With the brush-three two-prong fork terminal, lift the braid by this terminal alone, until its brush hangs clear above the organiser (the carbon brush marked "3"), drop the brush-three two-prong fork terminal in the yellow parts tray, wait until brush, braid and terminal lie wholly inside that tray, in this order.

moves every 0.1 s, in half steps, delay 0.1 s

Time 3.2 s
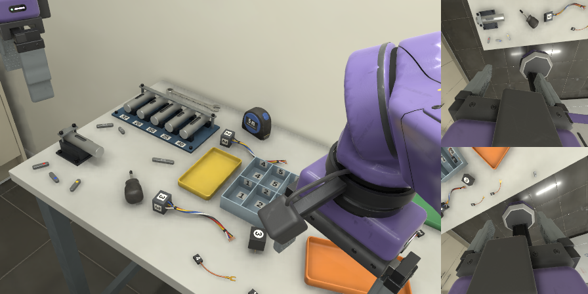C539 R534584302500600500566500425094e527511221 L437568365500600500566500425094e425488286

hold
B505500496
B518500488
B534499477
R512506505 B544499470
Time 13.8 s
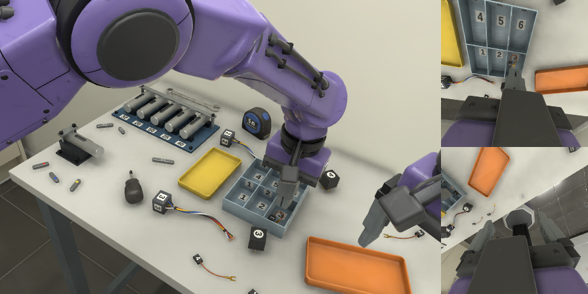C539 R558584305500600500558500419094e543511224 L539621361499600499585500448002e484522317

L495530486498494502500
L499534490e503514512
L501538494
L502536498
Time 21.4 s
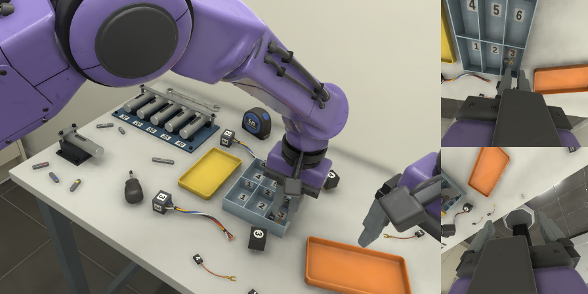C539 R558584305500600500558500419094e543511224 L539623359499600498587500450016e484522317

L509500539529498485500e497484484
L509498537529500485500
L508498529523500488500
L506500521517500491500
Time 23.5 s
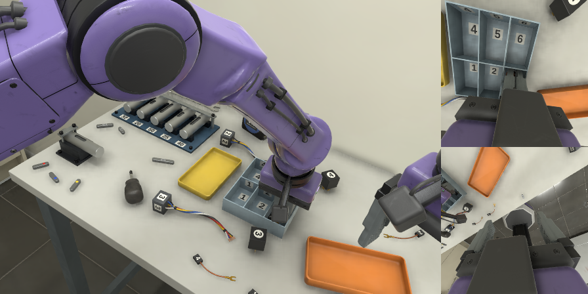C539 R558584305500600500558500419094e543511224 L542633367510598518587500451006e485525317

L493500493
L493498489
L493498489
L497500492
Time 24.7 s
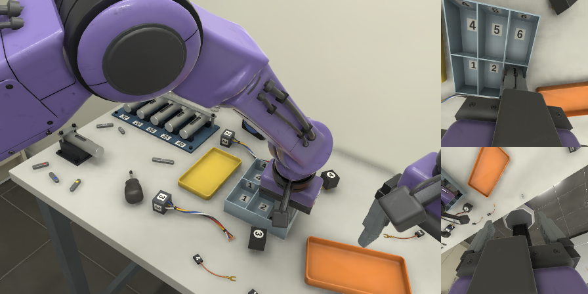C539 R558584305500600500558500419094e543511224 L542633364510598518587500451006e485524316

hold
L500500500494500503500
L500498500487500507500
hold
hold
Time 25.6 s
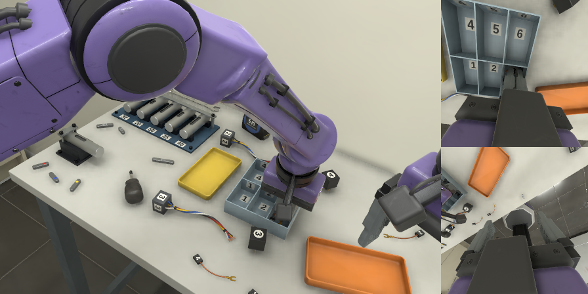C539 R558584305500600500558500419094e543511224 L542633364507599513587500451006e485526318

hold
hold
hold
L500500498
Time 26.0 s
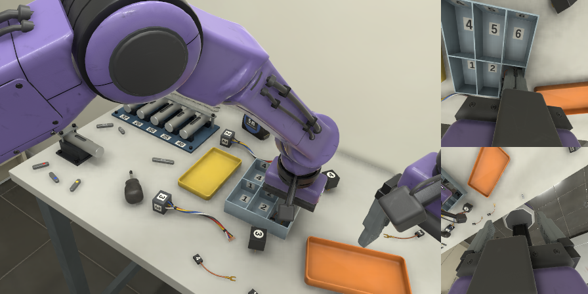C539 R558584305500600500558500419094e543511224 L543633364507599513587500451006e485527318

L497500494496500502500
L495498490492498503500
L489498483485498507500
L488498479483496511500
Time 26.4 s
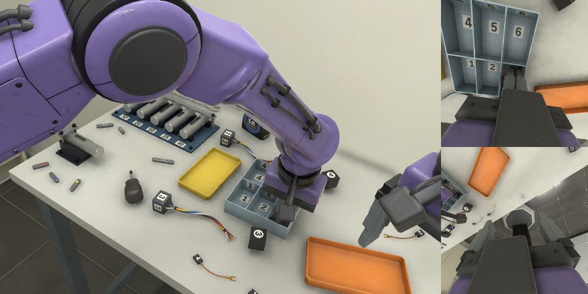C539 R558584305500600500558500419094e543511224 L542633363506599510587500451006e485526319

L488500479483498511500
L489500483485498509500
L491500489490498505500
L492500495
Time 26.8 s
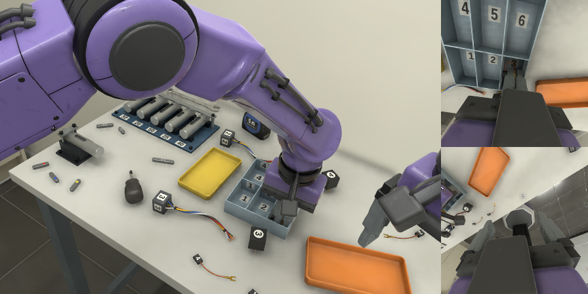C539 R558584305500600500558500419094e543511224 L540633360500600501588500452006e484528322

hold
hold
hold
L498500500
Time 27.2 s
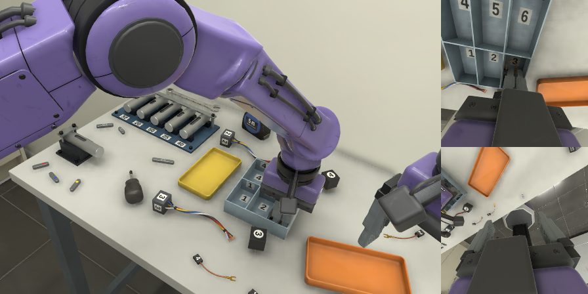C539 R558584305500600500558500419094e543511224 L539633359499600499588500453006e484527322

L498500498
L498504498
L498508498
hold
hold
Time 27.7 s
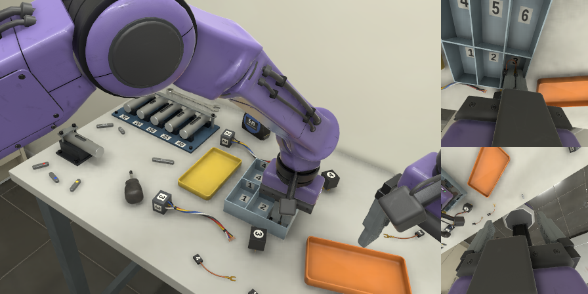C539 R558584305500600500558500419094e543511224 L539634359499600499588500453006e484528322

hold
L500502500500500500503
L500502500500500500503
L500502500500500500503
L500502500500500502497
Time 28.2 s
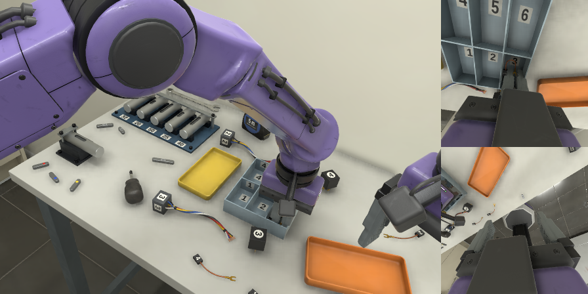C539 R558584305500600500558500419094e543511224 L539634359500600499588500453009e484528322

hold
hold
hold
hold
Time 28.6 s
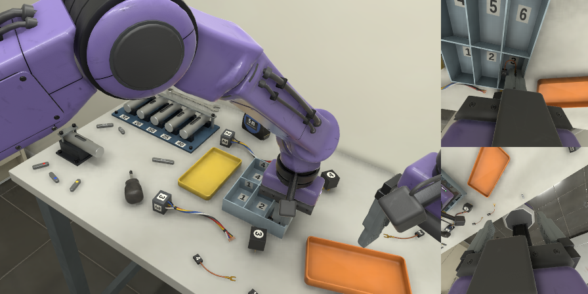C539 R558584305500600500558500419094e543511224 L539634359499600499588501453003e484528322

L500492500
L500476500
L500448500
L498422502
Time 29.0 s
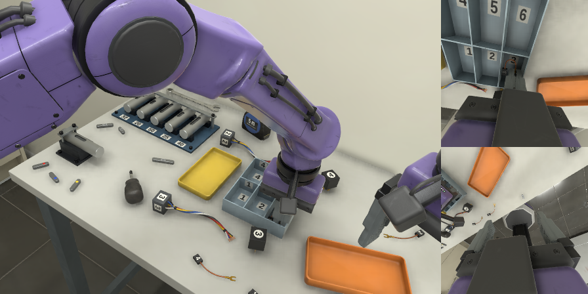C539 R558584305500600500558500419094e543511224 L539630359499600499588501453003e484526321

L496396502
L496380502
L496376502
L498382502
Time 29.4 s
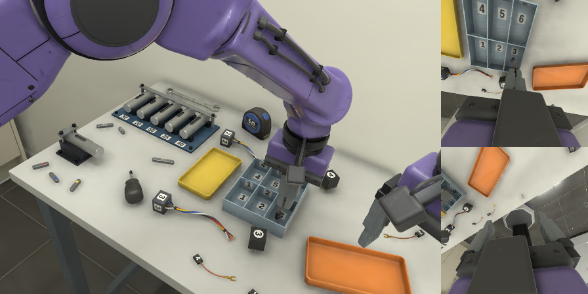C539 R558584305500600500558500419094e543511224 L539612359499600499588500453003e478515319

L498400500
L498422500
L498454500
hold
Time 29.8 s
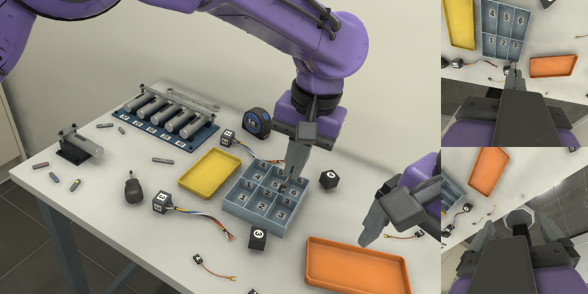C539 R558584305500600500558500419094e543511224 L538597359499600499588501453003e474510317

L500494500
hold
hold
hold
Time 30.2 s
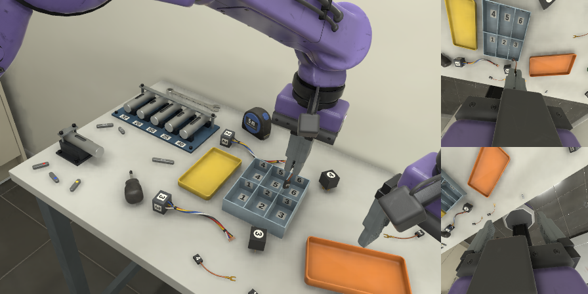C539 R558584305500600500558500419094e543511224 L538596359499600499588501453003e474509317

hold
hold
hold
hold
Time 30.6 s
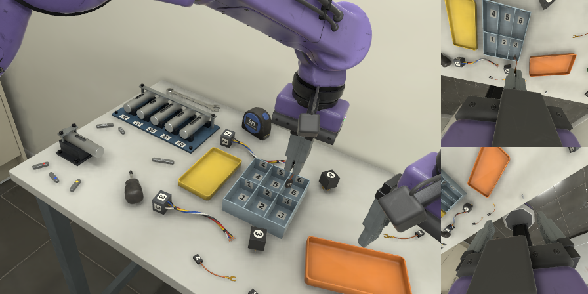C539 R558584305500600500558500419094e543511224 L538596359499600499588501453003e474509317

L500500500
hold
hold
hold
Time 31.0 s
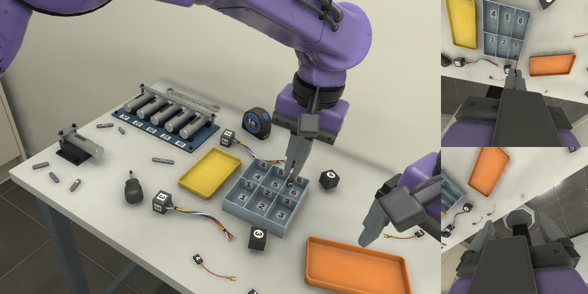C539 R558584305500600500558500419094e543511224 L538596359499600499588501453003e474510317

hold
L491496511
L478494524
L458492548500502498500
L442492567
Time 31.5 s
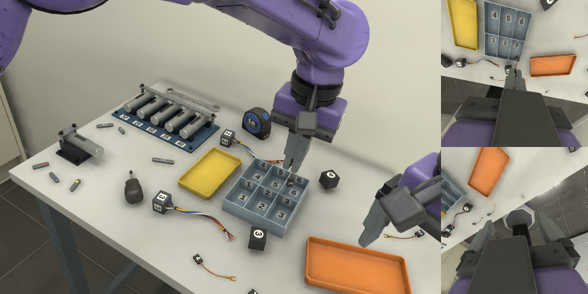C539 R558584305500600500558500419094e543511224 L536596362499600499588501453003e472509319

L429494580500504500500
L424498586
L422506588500504500500
L424512588
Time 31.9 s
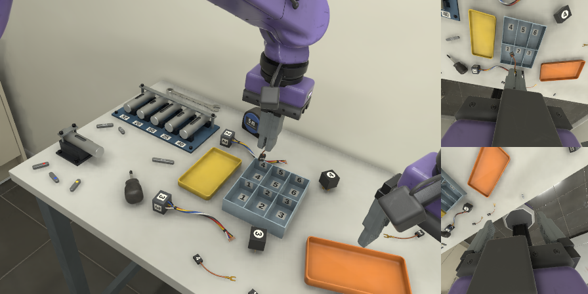C539 R558584305500600500558500419094e543511224 L525595375499600499587500451003e466507326

L426524586500504500500
L429534580
L440548569
L453556552500502500500
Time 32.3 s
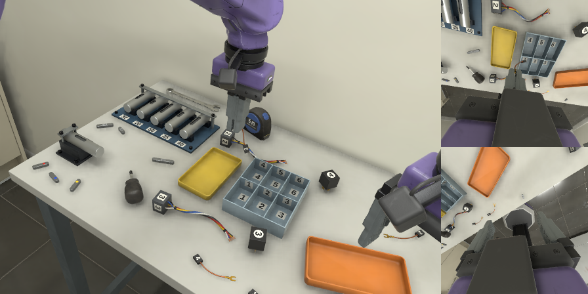C539 R558584305500600500558500419094e543511224 L512599389500600499586500449003e461510334

L473552532500502500500
L487542515
L495524506500502500500
hold
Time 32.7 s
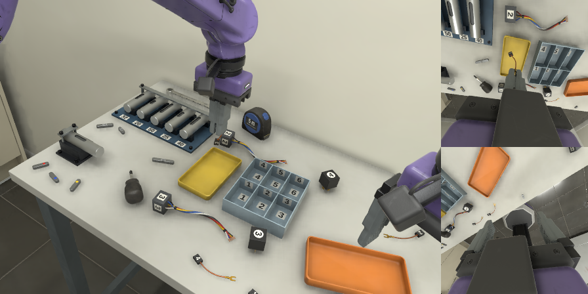C539 R558584305500600500558500419094e543511224 L508608395500600498586499448003e461514338

hold
hold
hold
L500508498
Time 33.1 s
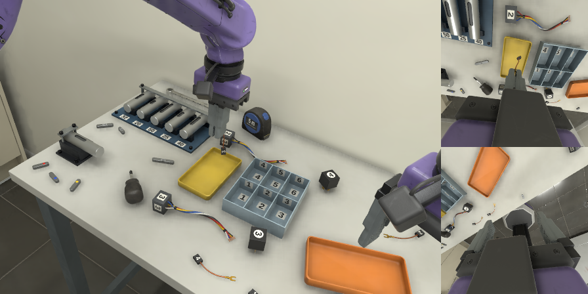C539 R558584305500600500558500419094e543511224 L507609395500600498585499448003e461514339

L500520498
L500538498
L498554496502502500500
L495564492
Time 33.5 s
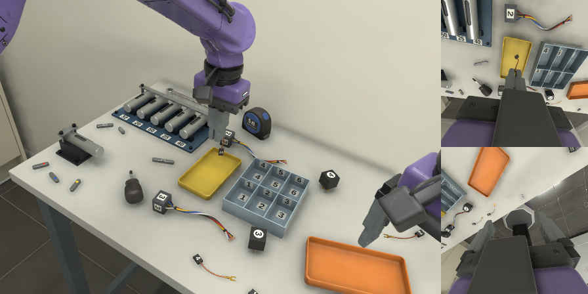C539 R558584305500600500558500419094e543511224 L507613395500600498585499448003e462516340

L491566485
L486560475
L481556466
L475550460
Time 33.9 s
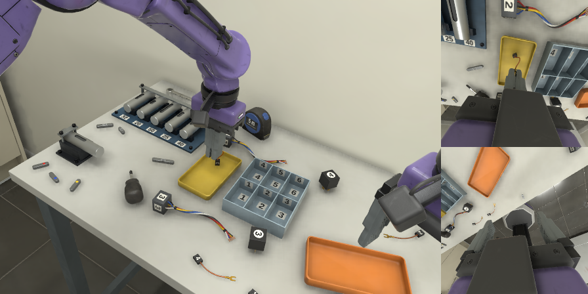C539 R558584305500600500558500419094e543511224 L506623392499600499585500447003e464519340

L473544460
L477536466
L484526477500502502500
L491516487
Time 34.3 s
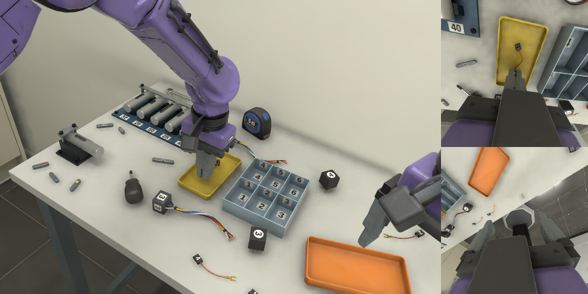C539 R558584305500600500558500419094e543511224 L502631386499600499585500447003e464518339

hold
hold
hold
L500498498500500500521
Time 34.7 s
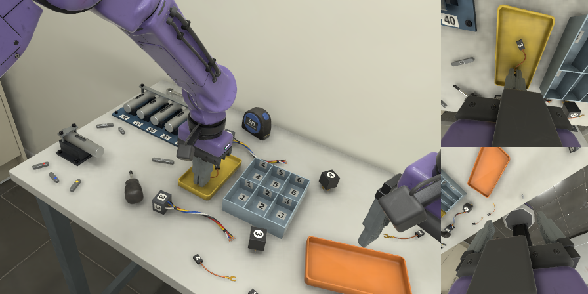C539 R558584305500600500558500419094e543511224 L501632385499600499585501447003e464518339

hold
hold
L500500500
L500498500
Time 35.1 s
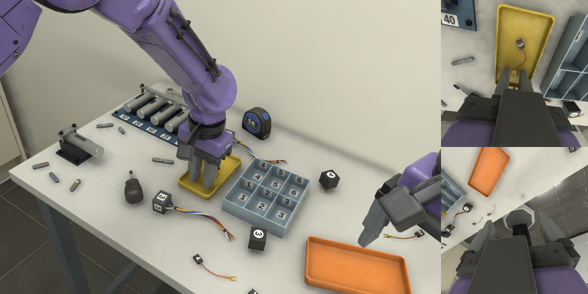C539 R558584305500600500558500419094e543511224 L501632385499600499585501447024e464518339

L500484500
L500464502
L502430504
L503402506
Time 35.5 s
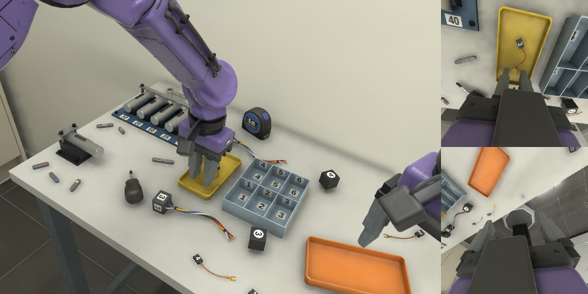C539 R558584305500600500558500419094e543511224 L501627385499600499585501447024e463515338

L507386511
L511384515
L512406519
L510432519
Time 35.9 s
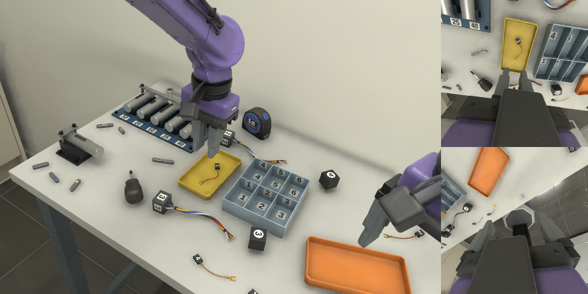C539 R558584305500600500558500419094e543511224 L503608387499600499585501447024e459507334

L507464513
L503482508
L502494502
hold
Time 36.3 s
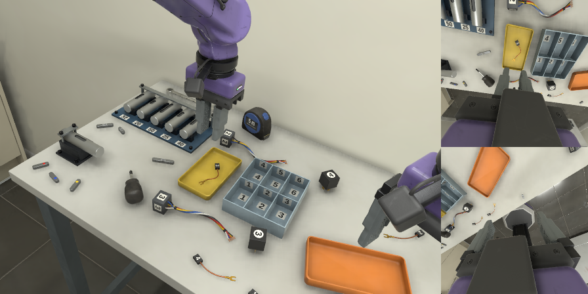C539 R558584305500600500558500419094e543511224 L504604389499600499585501447024e458507333

hold
hold
hold
hold
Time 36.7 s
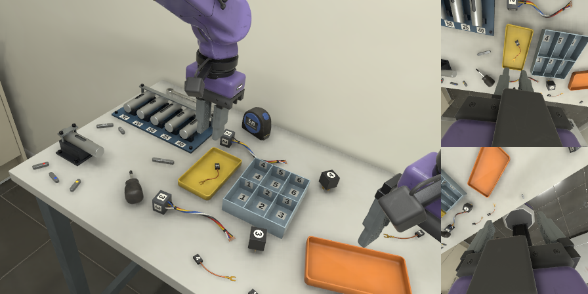C539 R558584305500600500558500419094e543511224 L504604389499600499585501447024e458507333

hold
hold
hold
hold
